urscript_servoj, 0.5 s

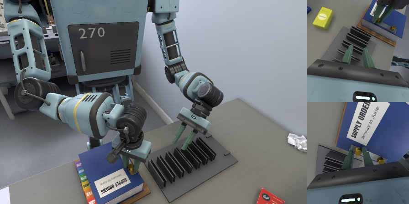R joints 60 5 -59 72 41 -96 96, 481 -25 815, 0 -1 -100, -69 -72 1, 27. L joints 25 14 -6 99 53 -82 125, 476 160 848, 29 -65 -71, -92 -40 0, 30. Torso joints 495. Base. Camera 852 -145 1385, -71 35 -61, 39 92 7
servoj([1.0407, 0.0844, -1.0362, 1.2509, 0.7097, -1.6676, 1.6767]) # right
rq_move(192) # right
servoj([0.4292, 0.2398, -0.0996, 1.7192, 0.9223, -1.4396, 2.1842]) # left
rq_move(185) # left
set_torso([0.495])
set_base([0.000, 0.000, 0.0000])

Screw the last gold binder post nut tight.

servoj([1.1596, 0.1413, -1.2400, 1.2455, 0.9080, -1.5623, 0.5750]) # right
set_base([0.000, 0.000, -0.0001])
